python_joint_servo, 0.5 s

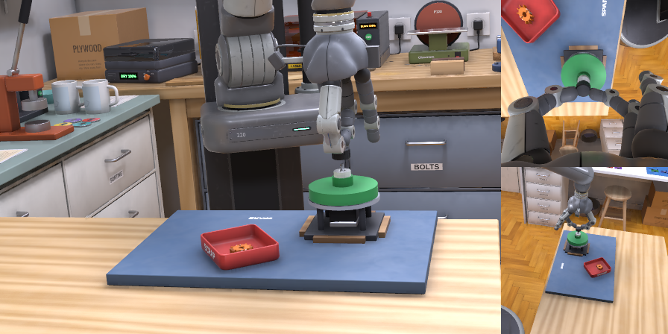R joints -7 24 4 93 -22 74 -166, 611 95 149, 0 0 -100, -92 40 0, 18, tips 0 -24 158, 30 102 174, 0 17 160, -30 100 174. Torso joints 697. Camera 1838 -117 445, -97 6 -25, 8 99 -8
arm.servo_j([-0.121, 0.417, 0.062, 1.632, -0.384, 1.291, -2.904])
arm.gripper.move(0.018)
arm.move_thumb(0.000, -0.024, 0.158)
arm.move_index(0.030, 0.102, 0.174)
arm.move_middle(0.000, 0.017, 0.160)
arm.move_ring(-0.030, 0.100, 0.174)
torso.move(0.697)

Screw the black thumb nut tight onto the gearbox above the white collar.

arm.servo_j([-0.120, 0.421, 0.064, 1.646, -0.375, 1.264, -2.893])
arm.gripper.move(0.003)
arm.move_thumb(0.000, -0.018, 0.156)
arm.move_index(0.030, 0.095, 0.176)
arm.move_middle(0.000, 0.009, 0.156)
arm.move_ring(-0.030, 0.096, 0.176)
